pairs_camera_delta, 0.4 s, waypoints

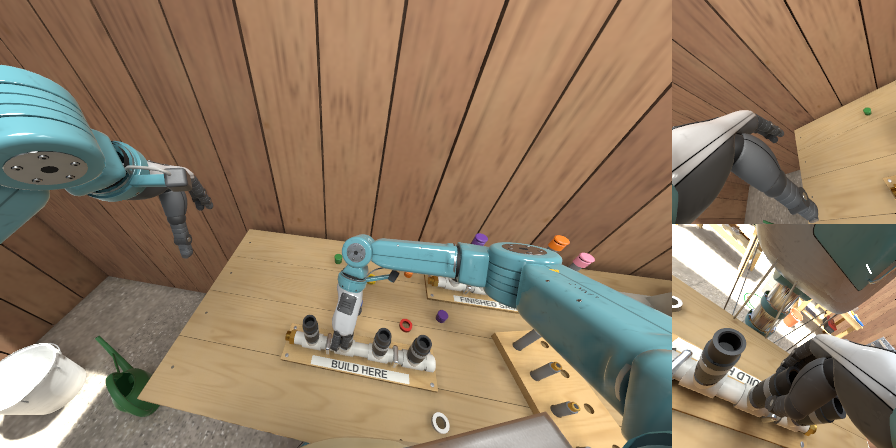R 26 270 553, 0 73 68, -39 63 -67, 32, tips 15 22 124, 21 69 126, 4 70 125. L -239 1 384, 0 73 68, 17 67 -72, 96, tips 15 12 123, 21 -106 124, 4 -106 125. Base. Camera 701, 0 -73 -68

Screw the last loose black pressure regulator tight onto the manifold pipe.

R: position x=-2 y=+1 z=-1 rotation rx=-0.2 ry=+37.4 rz=+34.8 grip=-15 thumb thumb_x=+2 thumb_y=+11 thumb_z=-2 index index_x=-1 index_y=-9 index_z=-2 middle middle_x=+0 middle_y=-3 middle_z=-1 | L: position x=+0 y=+0 z=+0 | base forward=+0 left=+0 turn_left=+0.0
